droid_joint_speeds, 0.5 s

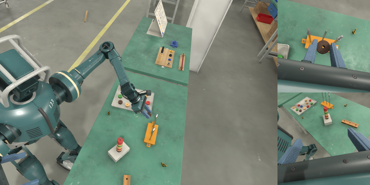R joints 49 68 6 129 -53 83 -7, 303 -199 354, 29 81 -50, 95 -31 4, 110. L joints -23 115 25 118 -109 57 68, 507 384 194, 65 19 -73, 27 -96 -1, 30. Torso joints 260. Base. Camera 683 -264 1045, -26 64 -72, 86 50 14

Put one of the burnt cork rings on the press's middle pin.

[0.00, 0.00, 0.00, 0.00, 0.00, 0.00, 0.00, 0.00, -0.12, 0.11, 0.05, -0.16, 0.06, -0.10, -0.04, 0.99, 0.000, 0.000, 0.000, 0.000]
